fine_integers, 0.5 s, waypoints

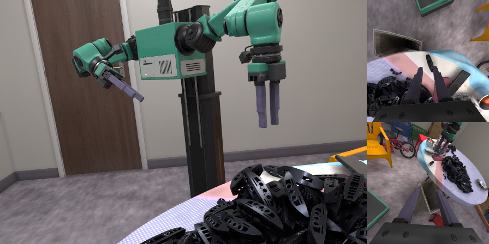R 391 208 204, -19 79 -58, 82 45 35, 45. L 284 582 134, 0 0 -100, -96 28 0, 26. Camera 884 926 296, -67 -71 -21, -71 70 -10
39064,20756,20429,-10155,-21382,-9543,4500,28415,58190,13421,18804,-25102,-12,2600

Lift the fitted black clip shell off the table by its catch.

38471,23958,19817,-11688,-18322,-11075,4500,28227,60705,6287,21430,-23023,24,2600
